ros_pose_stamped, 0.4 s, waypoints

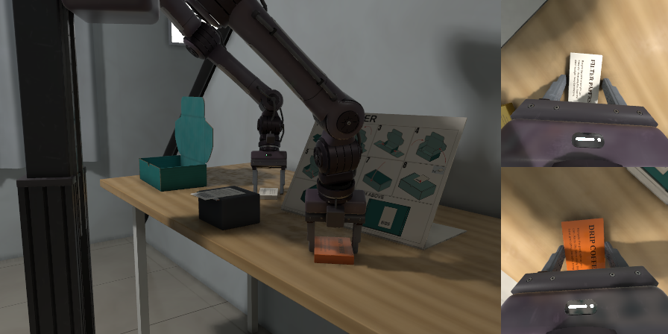R 474 -251 18, 10 33 -94, 96 -29 0, 74. L 445 271 17, -8 -34 -94, -97 25 0, 71. Base. Camera 174 -1094 329, 15 97 -17, 99 -16 0
right_pose: {position: {x: 0.4739, y: -0.2509, z: 0.0182}, orientation: {x: -0.792, y: -0.585, z: -0.141, w: 0.101}}
right_gripper: {position: 0.0738}
left_pose: {position: {x: 0.4453, y: 0.2707, z: 0.0170}, orientation: {x: 0.604, y: -0.777, z: 0.109, w: 0.137}}
left_gripper: {position: 0.0706}
base: {forward: 0.0000, left: 0.0000, turn_left: 0.000}

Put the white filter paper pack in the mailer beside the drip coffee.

right_pose: {position: {x: 0.4738, y: -0.2505, z: 0.0179}, orientation: {x: -0.792, y: -0.585, z: -0.141, w: 0.101}}
right_gripper: {position: 0.0709}
left_pose: {position: {x: 0.4445, y: 0.2707, z: 0.0167}, orientation: {x: 0.604, y: -0.777, z: 0.109, w: 0.137}}
left_gripper: {position: 0.0545}
